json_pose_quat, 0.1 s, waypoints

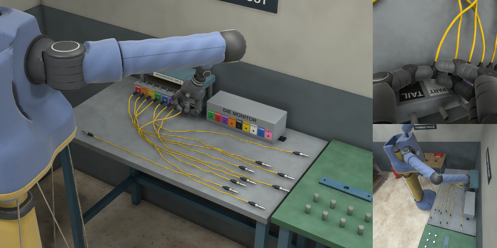R 822 -283 35, 1 40 -91, 5 91 40, 4, tips 0 -15 158, 15 11 159, -15 12 160. Base. Camera -1208 -1220 1414, 76 35 -55, 41 -91 0
{"arm": {"position": [0.822, -0.283, 0.035], "rotation": [0.001, -0.026, -0.978, -0.206], "gripper": 0.004, "thumb": [0.000, -0.015, 0.158], "index": [0.015, 0.011, 0.159], "middle": [-0.015, 0.012, 0.160]}, "base": [0.000, 0.000, 0.000]}

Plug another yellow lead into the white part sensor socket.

{"arm": {"position": [0.824, -0.284, 0.034], "gripper": 0.033, "thumb": [0.000, -0.029, 0.160], "index": [0.015, 0.028, 0.160], "middle": [-0.015, 0.028, 0.160]}}
